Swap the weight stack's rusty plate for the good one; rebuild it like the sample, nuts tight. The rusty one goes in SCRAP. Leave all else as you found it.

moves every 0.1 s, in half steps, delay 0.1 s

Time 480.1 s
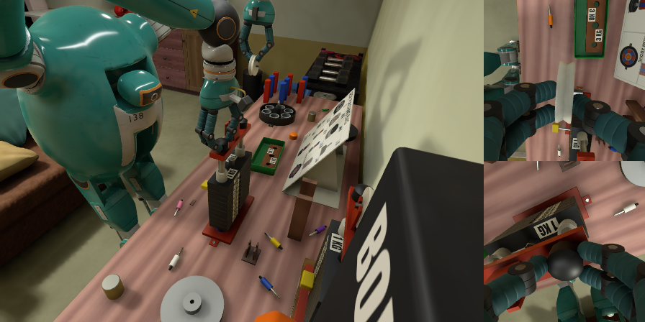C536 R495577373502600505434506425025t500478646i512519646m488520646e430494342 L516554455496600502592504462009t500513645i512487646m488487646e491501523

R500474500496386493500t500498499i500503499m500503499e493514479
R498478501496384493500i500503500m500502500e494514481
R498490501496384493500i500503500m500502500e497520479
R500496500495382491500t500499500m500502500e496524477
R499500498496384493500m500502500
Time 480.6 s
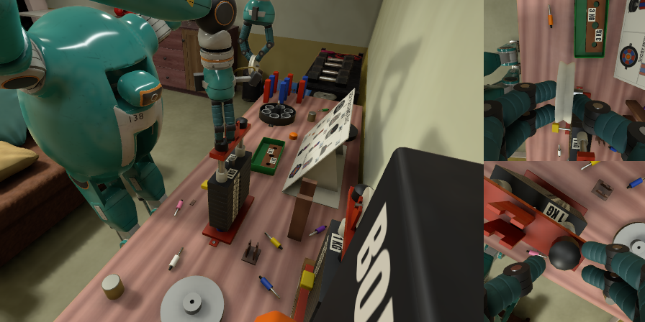C536 R495572373505600505533503406030t500475645i512523646m488522646e428498336 L516554455496600502592504462009t500513645i512487646m488487646e491501523

R497500499496384493500e497524479
R499504498496384493500i500501501m500501501
R500502500495384491500e499524482
R500498500495384491500
R500500500496384493500e503520489
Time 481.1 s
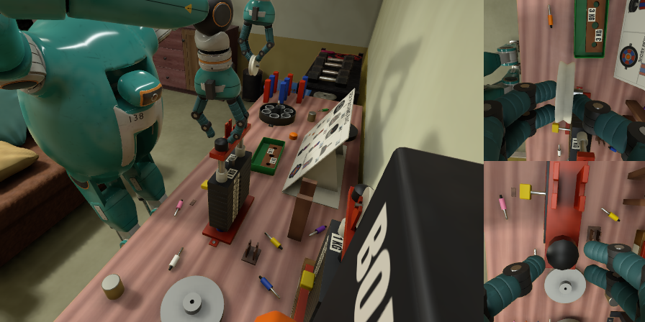C536 R495573373507600507599494485033t500475645i512525647m488525647e428505330 L516554455496600502592504462009t500513645i512487646m488487646e491501523

R499502498496384493500
R502500499496384493500
R502498499496382493500e504520491
R500500500496384493500
R500500500495384491500
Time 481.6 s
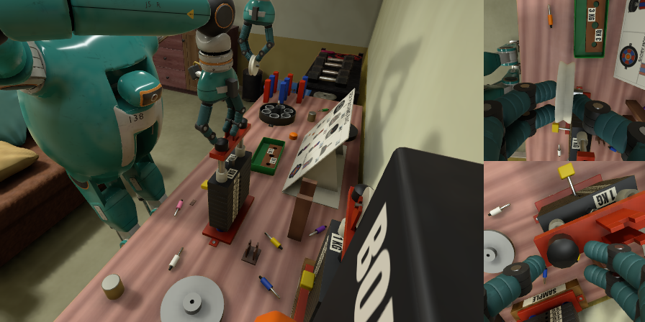C536 R495573372505599510558489581033t500475645i512525647m488525647e429511327 L516554455496600502592504462009t500513645i512487646m488487646e491501523

R502500499495384491500e507518496
R503502501496384493500
R501500502496382493500e509516500
R501500502495382491500
R501500502495384491500
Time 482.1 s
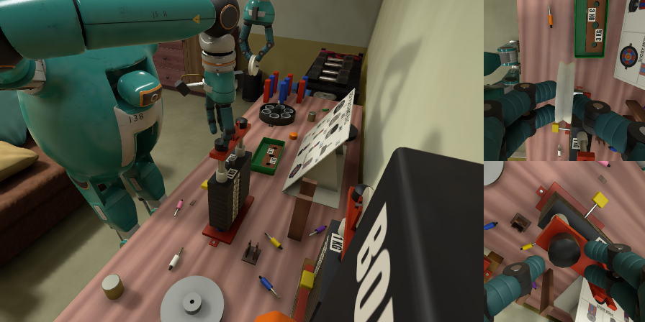C536 R495572372503599510454493588033t500475645i512525647m488525647e431517326 L516554455496600502592504462009t500513645i512487646m488487646e491501523

R500510500496384493500e509518500
R501518502496384493500e506518499
R501522502495384491500e508522498
R499522503496392493500e507522496
R500512500498432497500
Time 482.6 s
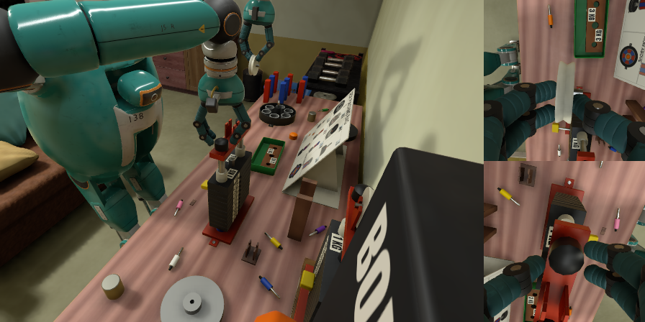C536 R495576373501600507400501501033t500475645i512525647m488525647e433522326 L516554455496600502592504462009t500513645i512487646m488487646e491501523

R500502500499474498500
hold
hold
R500502500502502499500t500504501i500495500m500495500
Ri500494500
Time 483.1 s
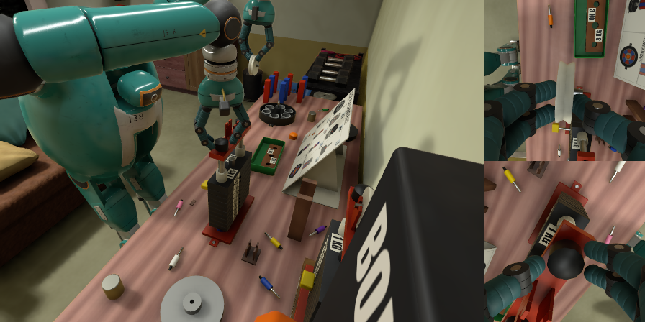C536 R495577373501600507402503481032t500475645i512524647m488524647e434524325 L515554455496600502592504462009t500513645i512487646m488487646e491501523

Rt500505500i500494500m500494500
R500500500501508502500t500501500i500497500m500498500
R500500500502550503500t500507497i500495498m500495498
R502500499504592507500t500513495i500491496m500491496e494488501
R501500497505612509500t500518493i500487495m500487495
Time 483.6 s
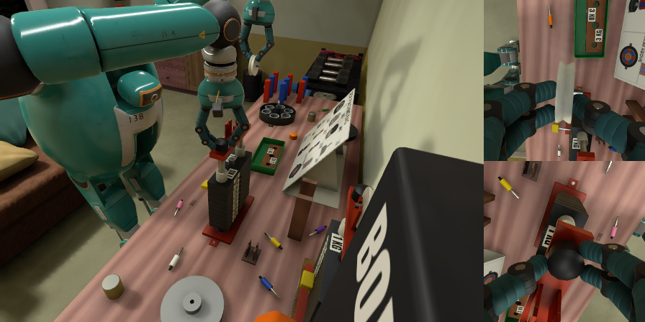C536 R495578373501600508400501506025t500478646i512520647m488520647e434524325 L516554455496600502592504462009t500513645i512487646m488487646e491501523

R499500498503616510500
R498500501503618510500t500516494e491480500
R498498501505616509500
R498498501505616509500
R498498501505618509500e492482502
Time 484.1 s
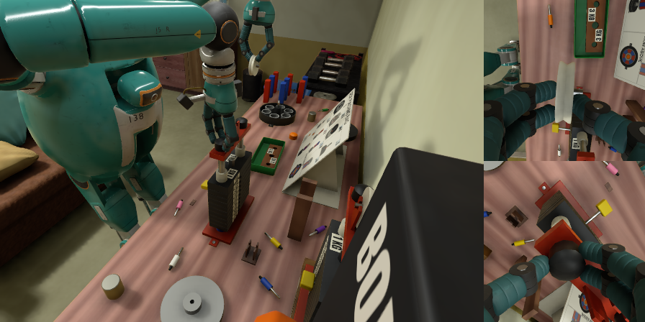C536 R495578372503599510459492591023t500480645i512520647m488520647e431520325 L516554455496600502592504462009t500513645i512487646m488487646e491501523

R499498503505618509500
R499498503505616509500
R501498502505616509500e494478506
R501498502505616509500
R501498502506616506500
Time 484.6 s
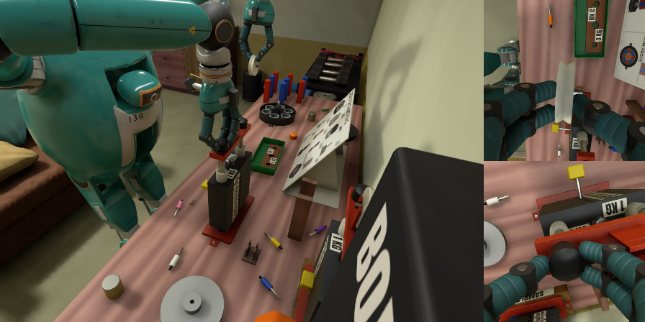C536 R495578372505599509562490578023t500480645i512520647m488520646e430515326 L515554455496600502592504462009t500513645i512487646m488487646e491501523

R503498501506618506500e493476508
R503498501507618508500
R503498501505618509500
R504498500504618507500e502476515
R504498500504616507500
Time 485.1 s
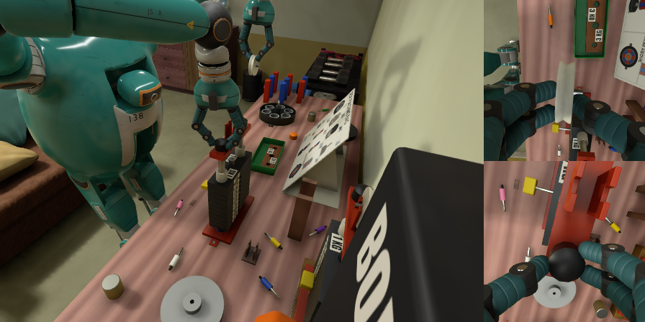C536 R494578373506600507598496480023t500480645i512520647m488520646e429510328 L515554455496600502592504462009t500513645i512487646m488487646e491501523

R502498499504618507500e501474518
R503498498504618507500
R503498498504616507500e502476520
R503498498505618509500
R501498497505618509500e500474521
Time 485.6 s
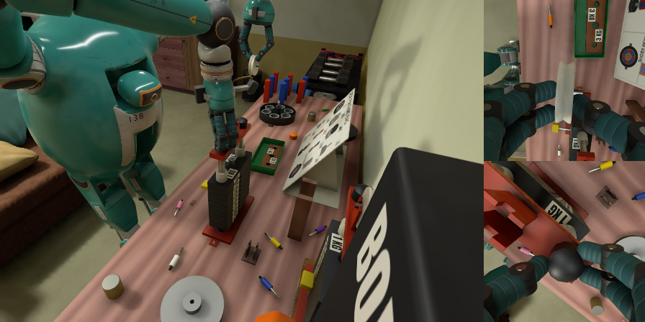C536 R495578373505600505528504404023t500479645i512519647m488519646e429503333 L515554455496600502592504462009t500513645i512487646m488487646e491501523

R501498497504616507500
R501498497504616507500
R501498497504610507500e501478522
R501498497503570505500
hold
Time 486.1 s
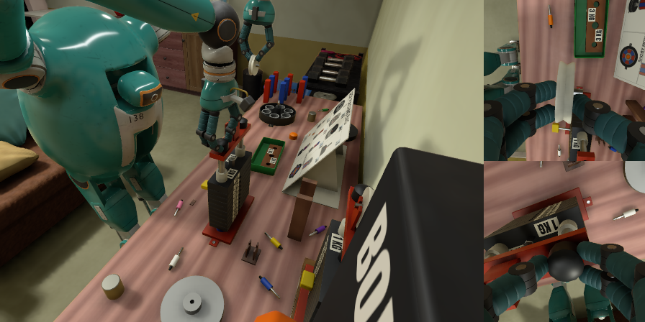C536 R495578373502600506432506427023t500479646i512519646m488519646e430497339 L515554455496600502592504462009t500513645i512487646m488487646e491501523

hold
hold
R501496497t500513495i500491497m500492498
R501494497499492498500t500504498i500497499m500497499
R499486498498452497500t500499500i500501500m500501500
R500478500496408493500t500498500i500502500m500502500e493510483
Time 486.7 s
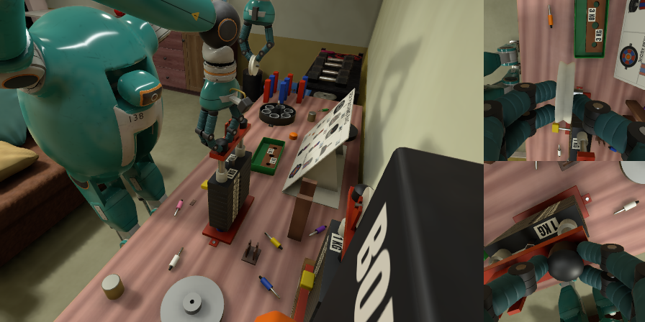C536 R495578373502600506430506428024t500478646i512519646m488520646e430496340 L516554455496600502592504462009t500513645i512487646m488487646e491501523

R500472500497386490500t500498500i500503500m500503500e492512482
R498480501496382493500i500504500m500503500e494516481
R498488501496382493500t500498500e495520480 Lt500486494i500513495m500511496
R498500501496382493500e496524477
R497502499495382491500i500501500m500501500
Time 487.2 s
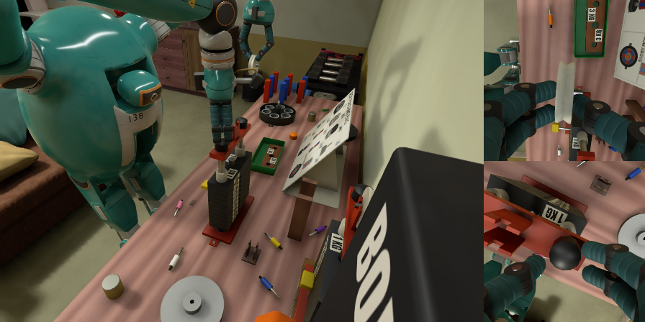C536 R495573373504600505522504402031t500475646i512523647m488523646e428500335 L515554455496600502592504462009t500513645i512487646m488487646e491501523

R499502498495382491500i500501500
R499498498497384490500e497522483
R500500500498384492500
R500500500496382493500
R499504498495382491500e503520489
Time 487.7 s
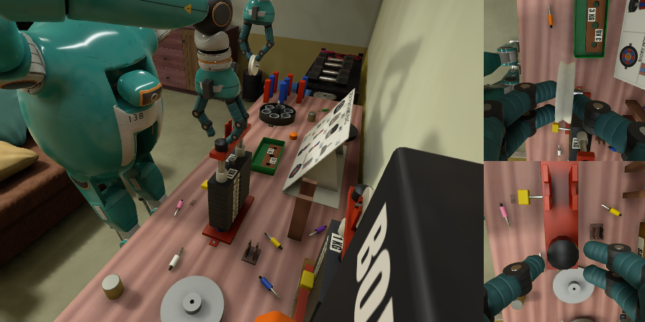C536 R495572373507599508597495475033t500474646i512524647m488524646e428507329 L515554455496600502592504462009t500513645i512488646m488487646e491501523

R502500499495384491500
R500498500495382491500
R500500500495382491500e504522491
R502500499495384491500
R502500499496384493500
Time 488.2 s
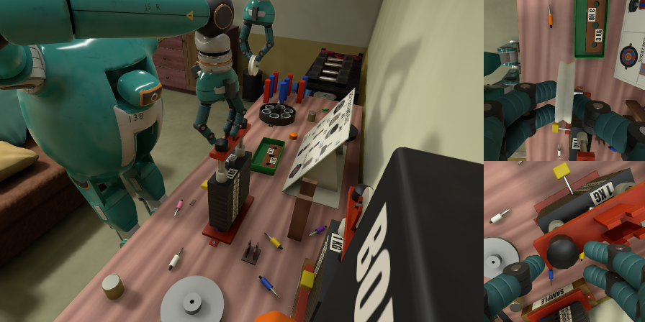C536 R495573372506599510565489575033t500474646i512524647m488524646e429513326 L516554455496600502592504462009t500513645i512488646m488487646e491501523

R502500499496382493500e508518498
R500500500495382491500
R501500502495382491500
R501502502495384491500e509516500
R501502502495382491500
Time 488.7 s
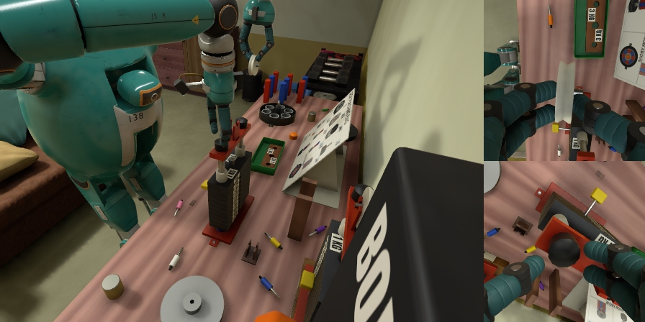C536 R495573372503599510463492592033t500474646i512524647m488524646e431519325 L515554455496600502592504462009t500513645i512488646m488487646e491501523

R501506502495382491500
R500516500496382493500e509520500
R501522502496382493500e508518498
R499520503496392493500e505518497
R498514501497432495500
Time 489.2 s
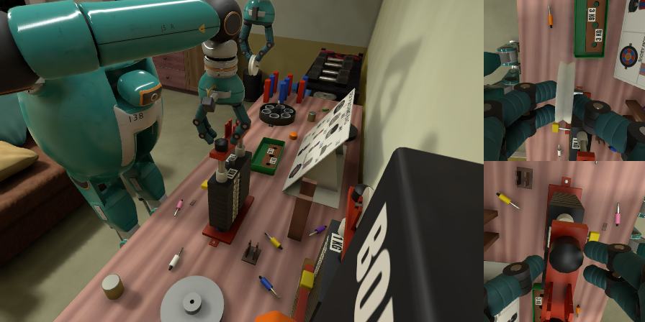C536 R495576373501600508400500509033t500474646i512524647m488524646e434524325 L516554455496600502592504462009t500513645i512488646m488487646e491501523

hold
R500502500502496499500
hold
hold
R502498499498500501500t500505500i500496500m500497501
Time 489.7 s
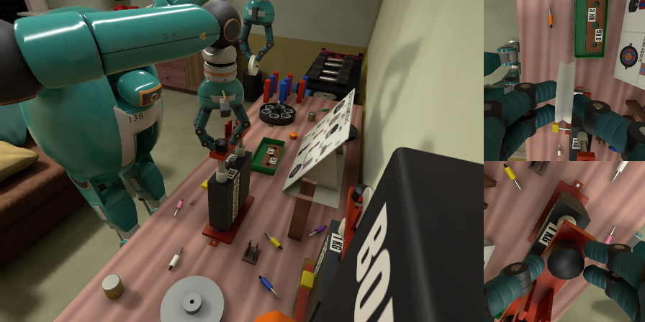C536 R495578373501600508402503478033t500474646i512524647m488524646e434526325 L515554455496600502592504462009t500513645i512488646m488487646e491501523

Rt500506500i500495500m500496501
R500500500t500506500i500495500m500495500
R500500500500508500500i500498500m500499500
R499502498501550502500t500506497i500496498m500495498
R499502498503592505500t500512495i500491497m500490497e496488500
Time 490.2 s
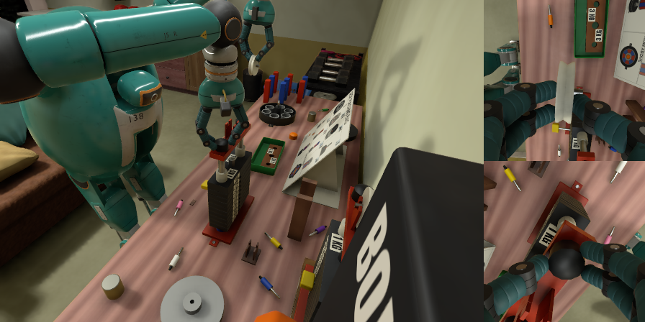C536 R495577373501600507402502480026t500479646i512521647m488522647e434525325 L515554455496600502592504462009t500513645i512488646m488487646e491501523

R499500498505612509500t500517493i500488496m500486495
R499500498505616509500t500516494
R499500498502618508500i500488496e494482501
R498500501502618508500
R498500501505618509500e491482500
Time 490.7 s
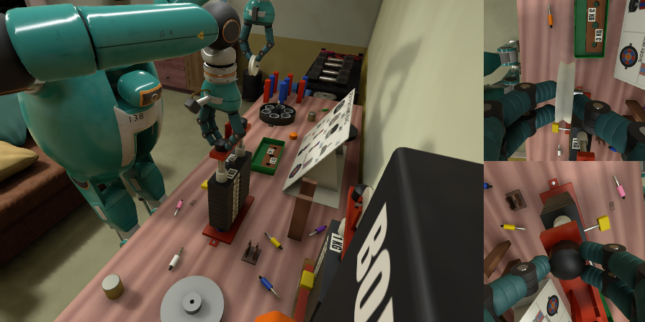C536 R495578372502600509429495571023t500481645i512520646m488521647e433522325 L516554455496600502592504462009t500513645i512488646m488487646e491501523

R498500501507616508500
R498500501504616507500
R501500502505616509500e493480504
R501500502507616508500
R501498502506618506500
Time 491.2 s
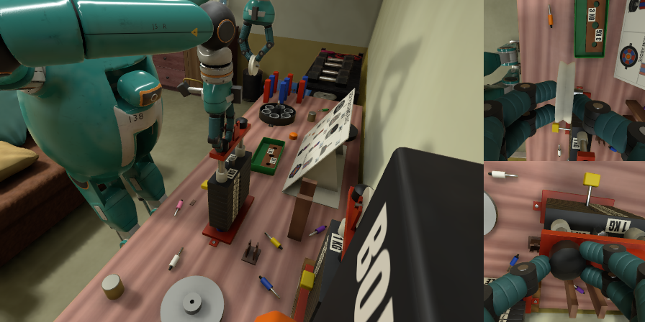C536 R495578372504600509530490595023t500481645i512521646m488521647e430517325 L515554455496600502592504462009t500513645i512488646m488487646e491501523

R502498503506618506500e495478507
R504500503506616506500
R504500503504616507500
R504498500504618507500e500478512
R504498500506618506500
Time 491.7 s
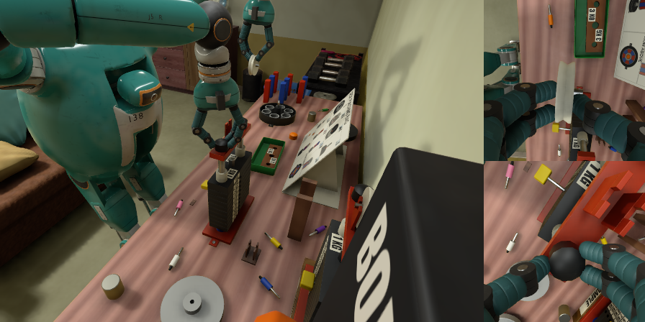C536 R494578373506600507598493516023t500480645i512520647m488520646e429512327 L515554455496600502592504462009t500513645i512488646m488487646e491501523

R504498500505618504500e499474514
R503500498503616505500
R503500498504616507500e500476516
R503498498504618507500
R503498498504618507500
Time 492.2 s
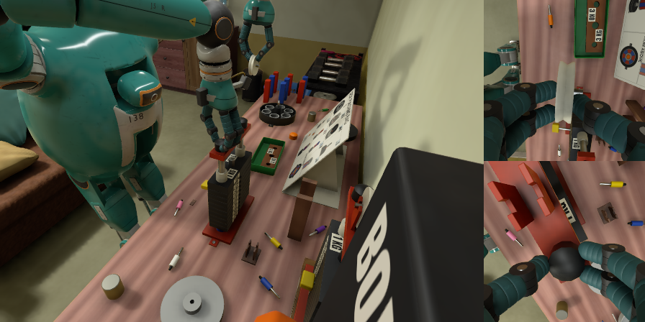C536 R495578373505600505560501420023t500480645i512520646m488520646e430506331 L515554455496600502592504462009t500513645i512488646m488487646e491501523

R503500496504618507500e502476520
R503498496504616507500
R503498496504618507500m500489497
R503498496504610507500e499478519
R503498496502568503500
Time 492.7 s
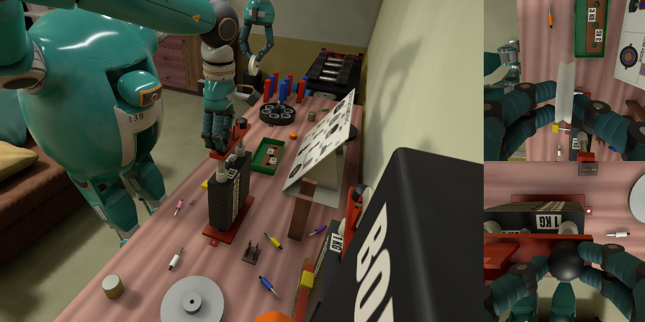C536 R495578373502600505456506410023t500479645i512519646m488519646e430500336 L516554455496600502592504462009t500513645i512488646m488487646e491501523

R501498497500524500500
R501498497500504500500
hold
Rt500513496i500492498m500492498
Rt500504498i500497499m500497499
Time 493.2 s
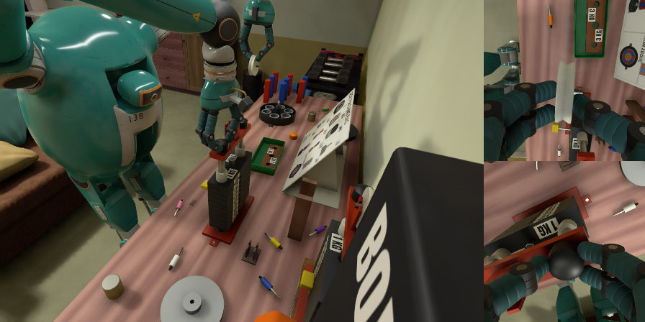C536 R495578373502600505431505428023t500479646i512519646m488520646e430498338 L516554455496600502592504462009t500513645i512488646m488487646e491501523

R501496497499492498500t500499500i500501500m500501500
R501488497498450497500t500498500i500502500m500502500
R500480500497406495500t500498500i500503500m500503500
R500476500496386493500t500498500i500503500e493512483
R497480499496382493500e493512483
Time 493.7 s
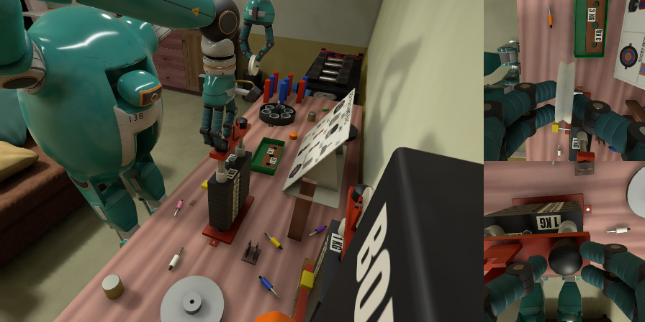C536 R495575373503600505471505404029t500476646i512522646m488522646e430500336 L516554455496600502592504462009t500513645i512488646m488487646e491501523

R498490501496384493500i500502500m500501500e495516482
R500498500496382493500m500501500e499522482
R499500498496382493500
R497500499496382493500
R499500498496384493500e497522483
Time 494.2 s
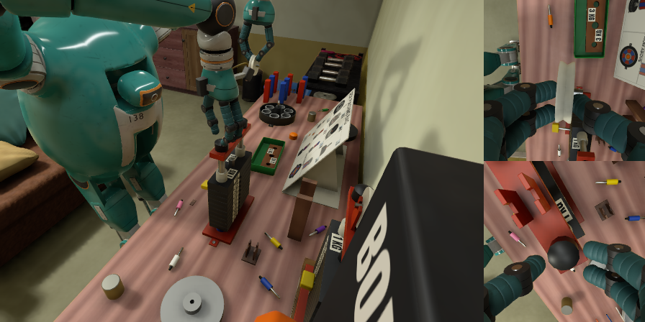C536 R495573373505600505572500431032t500475646i512524646m488524646e429505331 L516554455496600502592504462009t500513645i512488646m488487646e491501523

R500500500498384492500
R500500500496382493500e500520488
R500500500496382493500
R502500499496382493500
R501502497496382493500e502520492
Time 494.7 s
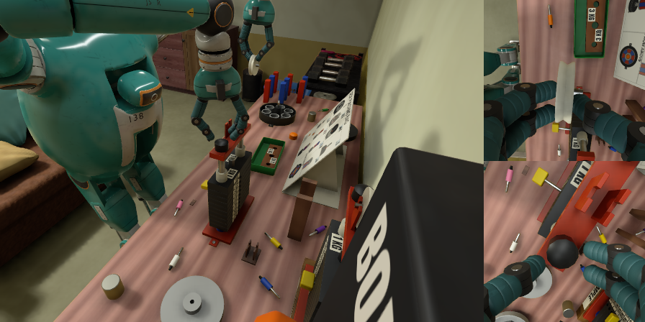C536 R495573373506600508594492532032t500475646i512524646m488524646e429511328 L515554455496600502592504462009t500513645i512488646m488487646e491501523

R502500499495382491500
R500500500497384490500
R500502500496384493500e509520495
R502500499496382493500
R501500502496382493500e510514501
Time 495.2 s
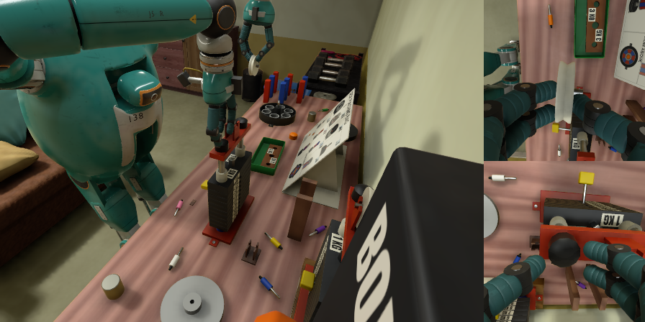C536 R495573372504599510514490599032t500475646i512524646m488524646e430517325 L516554455496600502592504462009t500513645i512488646m488487646e491501523

R501498502495382491500
R501498502495382491500
R501504502496382493500e512518500
R503510501496382493500
R501516502496382493500e509520500
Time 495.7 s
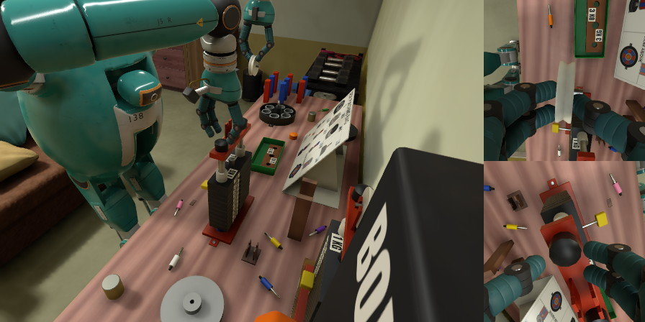C536 R495573372502600509418496556032t500475646i512524646m488524646e433521325 L516554455496600502592504462009t500513645i512488646m488487646e491501523

R498520501496384493500e506518499
R498520501496392493500e503518498
R500514500497430495500
hold
R500502500
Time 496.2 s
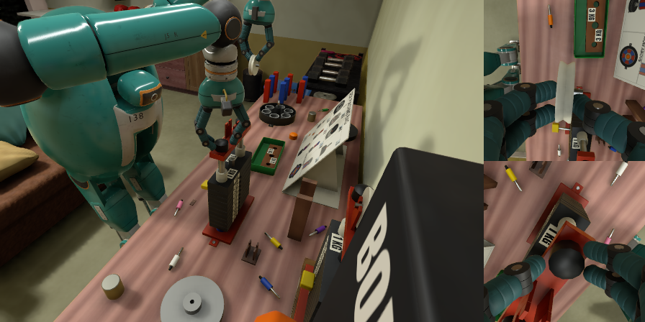C536 R495577372501600506403503475032t500475646i512524646m488524646e435526325 L516554455496600502592504462009t500513645i512488646m488487646e491501523

hold
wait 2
R498502501503498501500t500506499i500496500m500495500
hold
R498502501t500506499i500496500
R498500501500508500500t500499500i500496500m500501500
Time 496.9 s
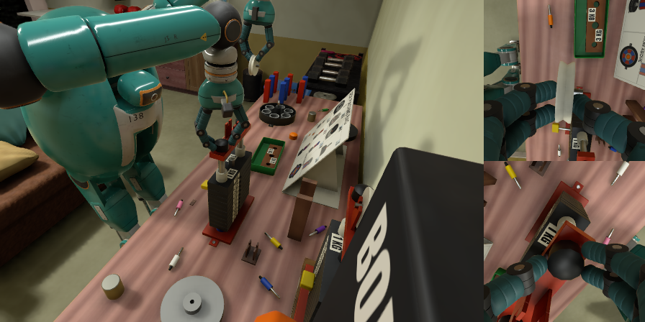C536 R495578373501600507403503474027t500478646i512522646m488521647e434527325 L516554455496600502592504462009t500513645i512488646m488487646e491501523

R500500500502550503500t500512495i500492497m500491497
R500500500504592507500t500525489i500483494m500481493e496488500
R500500500504612507500t500528487i500481492m500479492
R499500498502618508500t500524490i500483494m500483494
R497500499503618510500t500524489i500482493m500482493e493484499
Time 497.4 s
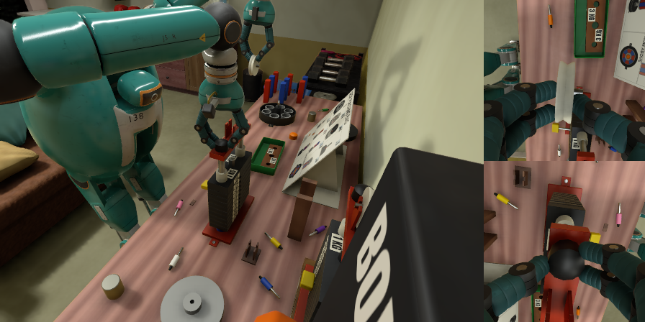C536 R495578373501600509405499530022t500480645i512520646m488519646e433525325 L516554455496600502592504462009t500513645i512488646m488487646e491501523

R498500501505618509500m500481493
R498500501505618509500t500526488i500480492m500480492
R497500502505618509500t500529486i500477491m500477491e491482500
R497500504505618509500t500531484i500475489m500474489
R497500504505616509500e492480502
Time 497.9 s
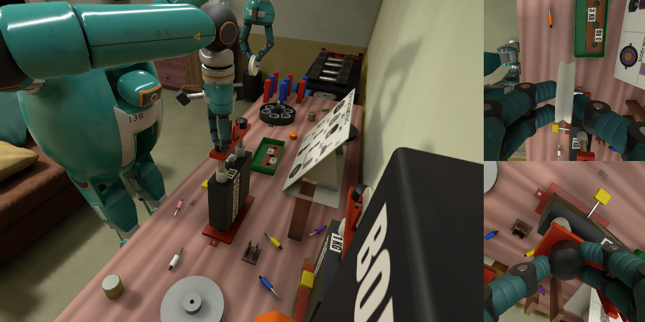C536 R495578372504599510485491598022t500481644i512520646m488520646e431521324 L515554455496600502592504462009t500513645i512488646m488487646e491501523

R499500503507616508500
R500498504507618508500e496480505
R500498504505618509500
R502498503505618509500e498478508
R502498503507618508500
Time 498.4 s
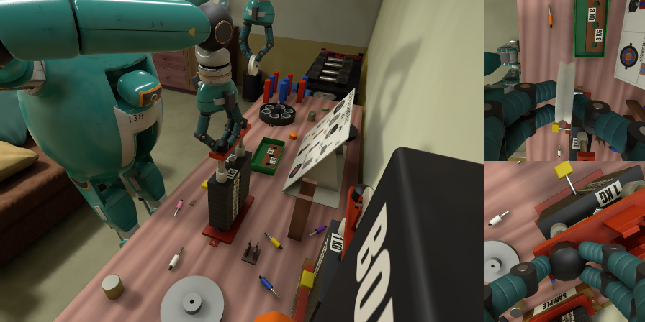C536 R494578372505599509581491558021t500481644i512520646m488520646e430516326 L515554455496600502592504462009t500513645i512488646m488487646e491501523

R502498503506618506500e497478511
R504498503504618507500
R504498503504618507500e502476515
R503500501505618509500
R504498500505610509500e503480514
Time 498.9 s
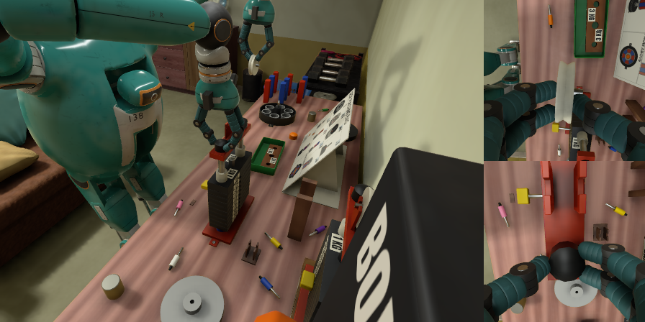C536 R494578373506600506589498454021t500481644i512519646m488519646e429510329 L515554455496600502592504462009t500513645i512488646m488487646e491501523

R503498498503570505500
R502498499503528501500
hold
hold
R502498499499492498500t500525489i500482493m500481493
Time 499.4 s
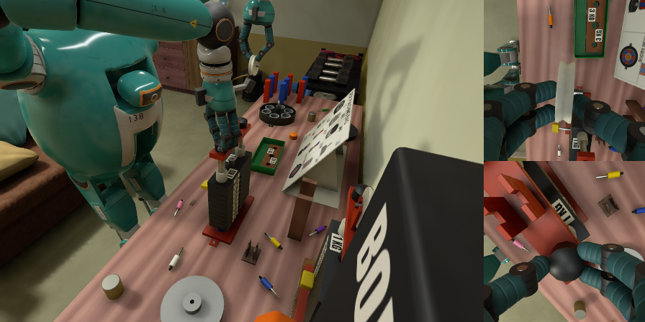C536 R495578373505600506555502416021t500480645i512519646m488519646e430507330 L515554455496600502592504462009t500513645i512488646m488487646e491501523

R502496499499482498500t500509497i500494498m500493498
Rt500499500i500501500m500501500
R502494499502498499500t500498500i500502500m500502500 L500500496
R500480500t500498499i500503500m500503500 L496500481
R498464501t500498499i500504500m500504500 L492502461
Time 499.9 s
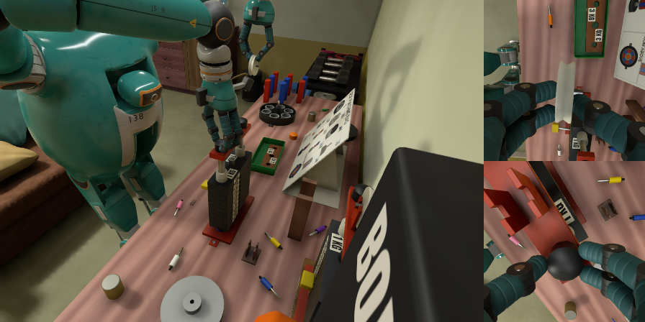C536 R495578373505600506562501421026t500477646i512520646m488520646e430508330 L515554454496600502592504462009t500513645i512488646m488487646e491501523

R493460504t500492500i500509500m500509500 L485502433
R485470506498496501500 L482502410
R470482517496478497500i500506500 L478502395500498500500
R455494525493456492500i500503500m500503500e475486491 L477502394
R435506536488430486500e469486490 L476502392
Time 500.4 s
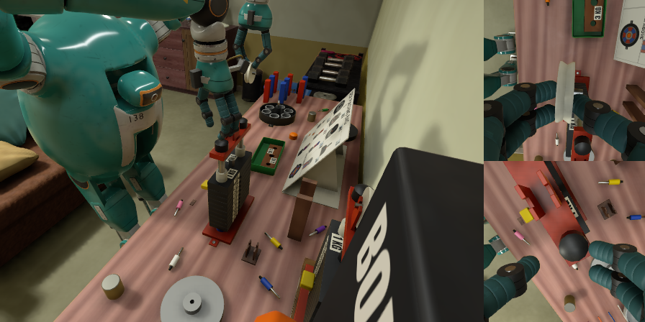C536 R491570375506600505567500426043t500469645i512529646m488529646e427504330 L512554435496600502593504463009t500513645i512488646m488487646e495499506

R425514546482408485500t500499500e470490487 L475502390498500501500
R431528545478400485500e487500493 L476502392
R447544541474400487500e504506500 L477504394501500502500
R465560540471400489500e526510510 L478502395
R477576540468400492500e548518521 L479502402
